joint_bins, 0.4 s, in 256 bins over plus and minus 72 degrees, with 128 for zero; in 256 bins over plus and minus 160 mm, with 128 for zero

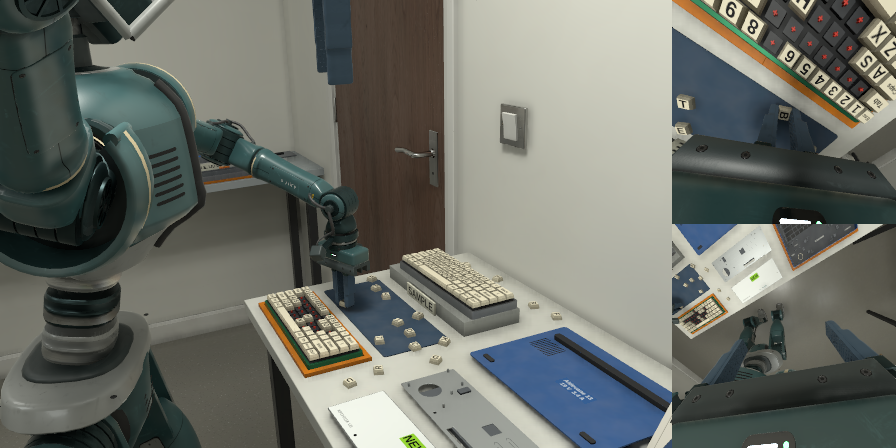R joints 161 49 -121 101 -43 109 -133, 330 -254 551, 0 0 -100, 0 -100 0, 110. L joints 41 67 -70 102 -114 70 74, 380 355 24, -1 0 -100, -61 79 0, 17. Torso joints 472. Base. Camera 276 -852 599, 8 94 -32, 99 -10 -6

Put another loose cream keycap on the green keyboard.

128 128 128 128 128 128 128 255 131 137 124 152 125 132 69 20 128 128 128 128
